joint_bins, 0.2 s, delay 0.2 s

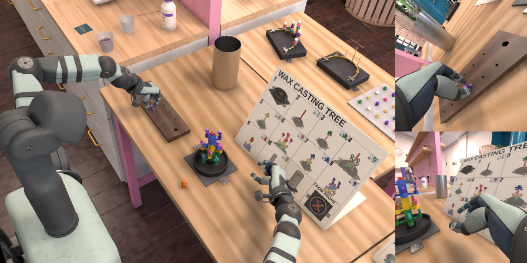R joints 75 30 90 70 7 -24 -53, 618 21 76, -16 84 -52, 86 37 34, 16, tips 13 19 104, 13 59 105, 6 37 62, -9 34 55. L joints 157 74 11 103 41 4 -65, 488 457 48, 0 1 -100, -100 -6 0, 5, tips 13 -26 104, 13 -52 106, 5 -36 62, -9 -34 56. Torso joints 684. Base. Camera 65 -477 1093, 36 54 -76, 84 -54 1

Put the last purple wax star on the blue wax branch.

128 128 128 128 128 128 128 50 128 128 128 128 128 128 128 128 128 128 128 128 128 128 128 128 128 128 128 12 128 128 128 129 130 128 128 128 128 128 128 128 128 128 128 128
